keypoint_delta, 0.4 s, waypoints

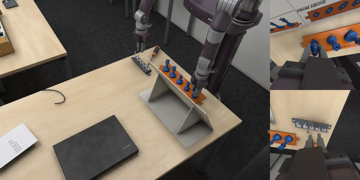R 43 815 1081, 1 100 0, -80 1 60, 18. L 353 888 783, 0 100 1, -13 -1 99, 30. Base. Camera 942, 0 75 67, 100 0 0

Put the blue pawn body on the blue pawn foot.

R466509530497500503497499503 L500500500501500490498500510 B500500500
